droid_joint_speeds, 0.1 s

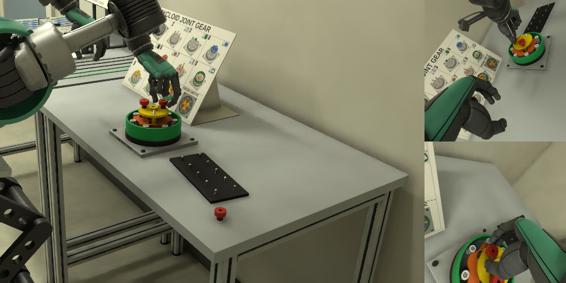R joints 119 5 -115 83 89 -98 137, 521 -19 962, 1 0 -100, 44 -90 0, 33, tips 15 23 125, 23 71 126, 6 71 125, -10 40 66, -21 39 60. L joints 122 88 -103 124 101 -62 -7, 431 262 1022, 0 0 -100, -74 67 0, 36, tips 15 -21 125, 24 -72 126, 6 -72 125, -10 -40 66, -21 -39 59. Torso joints 236. Base. Camera -217 -1182 1469, 56 71 -41, 80 -59 7

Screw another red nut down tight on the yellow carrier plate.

[0.00, 0.00, 0.00, 0.00, 0.00, 0.00, 0.00, 0.76, -0.001, 0.029, 0.000, 0.000, -0.031, 0.000, 0.000, -0.025, 0.000, 0.000, 0.000, 0.000, 0.000, 0.000, 0.000, 0.00, 0.00, 0.00, 0.00, 0.00, 0.00, 0.00, 0.62, 0.000, 0.000, 0.000, 0.000, 0.000, 0.000, 0.000, 0.000, 0.000, 0.000, 0.000, 0.000, 0.000, 0.000, 0.000, 0.000, 0.000, 0.000, 0.00]
